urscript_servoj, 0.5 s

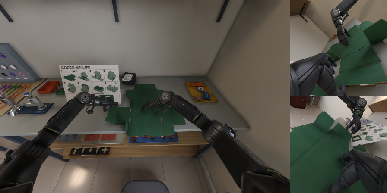R joints 49 22 -57 72 79 -61 -50, 550 -33 13, 2 4 -100, 17 98 5, 81, tips 13 -12 103, 18 89 104, 3 89 106, -11 90 102, -24 88 86. L joints 34 44 -33 82 88 -62 -53, 554 229 52, 10 -16 -98, -45 87 -18, 36, tips 11 -5 92, 13 -70 93, 5 -37 63, -8 -34 56, -18 -33 50. Torso joints 781. Base. Head 0 45. Camera 129 2 594, 71 0 -70, 0 -100 0
servoj([0.8598, 0.3863, -1.0008, 1.2510, 1.3809, -1.0714, -0.8645]) # right
rq_move(0) # right
set_thumb([0.013, -0.012, 0.103]) # right
set_index([0.018, 0.089, 0.104]) # right
set_middle([0.003, 0.089, 0.106]) # right
set_ring([-0.011, 0.090, 0.102]) # right
set_little([-0.024, 0.088, 0.086]) # right
servoj([0.6021, 0.7648, -0.5844, 1.4352, 1.5367, -1.0782, -0.9324]) # left
rq_move(143) # left
set_thumb([0.011, -0.005, 0.092]) # left
set_index([0.013, -0.070, 0.093]) # left
set_middle([0.005, -0.037, 0.063]) # left
set_ring([-0.008, -0.034, 0.056]) # left
set_little([-0.018, -0.033, 0.050]) # left
set_torso([0.781])
set_base([0.000, 0.000, 0.0000])
set_head([-0.0047, 0.7830])

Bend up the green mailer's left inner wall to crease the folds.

servoj([0.8517, 0.3687, -1.0092, 1.2096, 1.3798, -1.0641, -0.8835]) # right
rq_move(27) # right
set_thumb([0.015, 0.003, 0.107]) # right
set_middle([0.003, 0.087, 0.107]) # right
servoj([0.6381, 0.7345, -0.5974, 1.5596, 1.4753, -1.0635, -0.7553]) # left
rq_move(162) # left
set_thumb([0.016, -0.011, 0.091]) # left
set_ring([-0.008, -0.034, 0.055]) # left
set_little([-0.018, -0.032, 0.050]) # left
set_torso([0.779])
set_base([0.000, 0.000, -0.0006])
